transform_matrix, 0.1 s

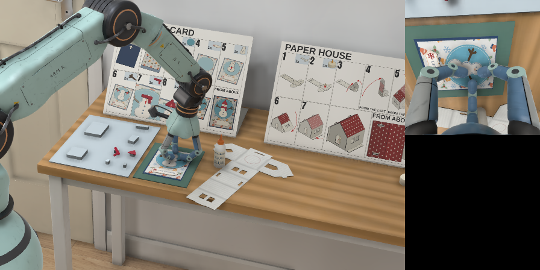R 567 -52 12, -4 15 -99, 98 -21 -7, 20, tips 0 -18 133, 16 9 133, -15 9 133. Base. Camera -719 -980 1014, 72 47 -50, 57 -82 5
matrix: 0.216 0.976 -0.041 0.567 0.966 -0.207 0.152 -0.052 0.139 -0.072 -0.988 0.012; gripper: 0.020; thumb: 0.000 -0.018 0.133; index: 0.016 0.009 0.133; middle: -0.015 0.009 0.133
base: 0.000 0.000 0.000

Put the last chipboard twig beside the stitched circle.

matrix: 0.216 0.976 -0.041 0.567 0.966 -0.207 0.151 -0.052 0.139 -0.072 -0.988 0.008; thumb: 0.000 -0.017 0.133; index: 0.016 0.010 0.134
